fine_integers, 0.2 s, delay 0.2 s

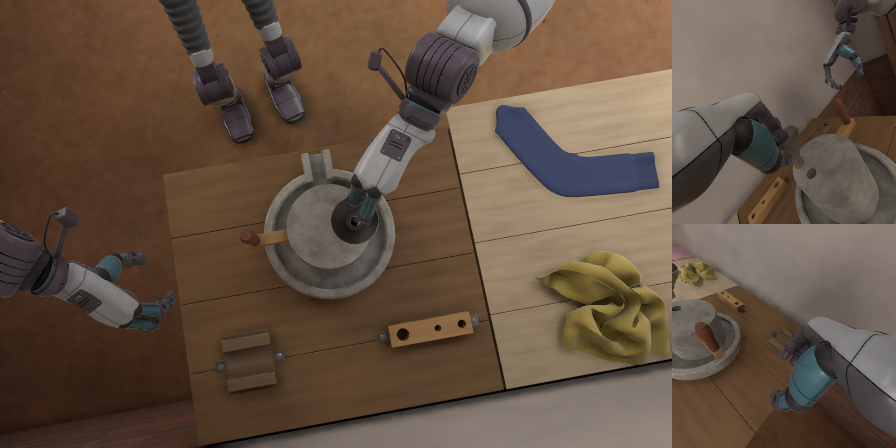R 628 -297 962, -18 33 -93, 98 18 -12, 62, tips 21 16 153, 30 99 154, 6 99 154. L 651 94 1018, 30 -33 -89, -58 69 -45, 0, tips 22 -45 153, 30 -65 155, 6 -67 155. Camera 784 -5 1881, -13 5 -99, 38 93 0
62795,-29699,96207,-18002,-21144,-1964,6207,2119,1649,15300,3012,9877,15423,553,9915,15424,65100,9372,101790,-9981,27250,-6354,17,2172,-4520,15312,2974,-6490,15456,603,-6664,15504

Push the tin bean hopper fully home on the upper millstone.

62815,-29710,96171,-18008,-21148,-1942,6221,2129,1622,15300,3011,9897,15425,553,9934,15429,64166,9397,100379,-9871,27472,-6269,32,2346,-6201,14772,2922,-5447,15050,640,-6062,15220
